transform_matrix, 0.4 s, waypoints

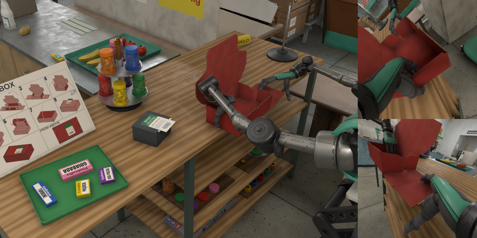R 596 -324 875, -4 56 -83, 74 57 35, 96, tips 15 -27 114, 21 121 114, 4 122 115, -11 124 111, -29 119 91. L 619 59 911, 0 11 -99, 1 99 11, 48, tips 15 -17 124, 20 -81 125, 4 -79 125, -12 -74 121, -27 -76 110. Base. Camera -114 1103 1820, 56 -60 -58, -73 -68 -1
right matrix: -0.670 0.742 -0.043 0.596 0.600 0.573 0.558 -0.324 0.438 0.348 -0.829 0.875; gripper: 0.096; thumb: 0.015 -0.027 0.114; index: 0.021 0.121 0.114; middle: 0.004 0.122 0.115; ring: -0.011 0.124 0.111; little: -0.029 0.119 0.091
left matrix: -1.000 0.011 -0.002 0.619 0.011 0.994 0.111 0.059 0.003 0.111 -0.994 0.911; gripper: 0.048; thumb: 0.015 -0.017 0.124; index: 0.020 -0.081 0.125; middle: 0.004 -0.079 0.125; ring: -0.012 -0.074 0.121; little: -0.027 -0.076 0.110
base: 0.000 0.000 0.000

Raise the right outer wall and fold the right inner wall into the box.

right matrix: -0.667 0.744 -0.045 0.571 0.603 0.574 0.554 -0.326 0.438 0.342 -0.831 0.863; thumb: 0.015 -0.028 0.113; ring: -0.013 0.121 0.112
left matrix: -1.000 0.015 -0.003 0.619 0.014 0.990 0.144 0.060 0.005 0.144 -0.990 0.908; gripper: 0.046; thumb: 0.015 -0.018 0.124; index: 0.021 -0.078 0.125
